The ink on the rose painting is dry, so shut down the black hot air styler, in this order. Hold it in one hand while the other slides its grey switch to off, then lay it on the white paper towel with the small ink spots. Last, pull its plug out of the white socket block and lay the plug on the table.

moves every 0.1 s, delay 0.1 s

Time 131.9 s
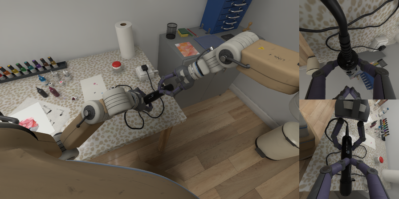C553 R510602339429570507456448573000t500494646i500508646e573537277 L495615336535574558449463578034t500524645i500474646e423606275

hold
hold
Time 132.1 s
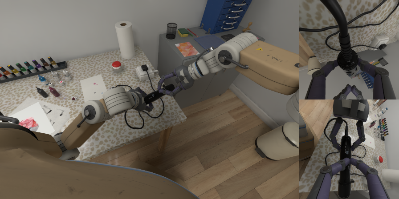C553 R510602339429570508456448573000t500494646i500508646e572538277 L495615336535574558450463578034t500524645i500474646e424606275

hold
hold
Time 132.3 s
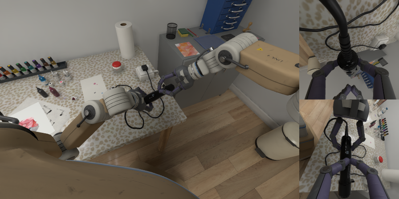C553 R510602339429570508456448573000t500494646i500508646e572538277 L495615336535573558450463578034t500524645i500474646e423606275

hold
R501498497
hold
